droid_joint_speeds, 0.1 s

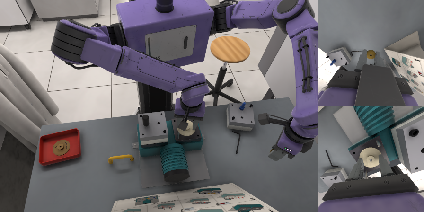R joints 132 18 56 111 -35 -74 -61, 408 -30 119, 0 0 -100, -44 -90 0, 44. L joints 125 18 44 65 -17 -95 94, 613 176 179, -1 0 -100, 59 -80 0, 25. Torso joints 652. Base. Camera 770 -243 807, -56 17 -81, 30 95 -1

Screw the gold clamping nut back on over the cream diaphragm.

[0.26, 0.23, 0.06, 0.01, 0.34, -0.34, -0.08, 0.53, 0.06, -0.01, 0.01, 0.04, 0.04, -0.03, 0.05, 1.00, 0.000, 0.000, 0.000, 0.00]
